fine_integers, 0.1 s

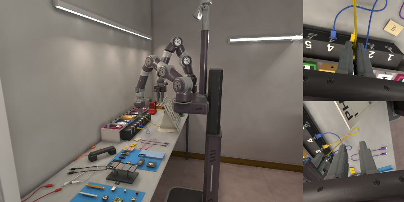R 285 -88 1090, 1 0 -100, -98 18 -1, 24. L 442 -31 962, 0 0 -100, -1 100 0, 10. Base. Camera -116 1457 1408, 29 -94 -20, -96 -29 -1
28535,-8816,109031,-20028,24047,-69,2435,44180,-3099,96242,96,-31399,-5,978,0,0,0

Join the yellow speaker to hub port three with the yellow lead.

28036,-9025,109856,-20605,23670,-19,2435,46962,-6140,94550,103,-31422,44,37,-5,4,1
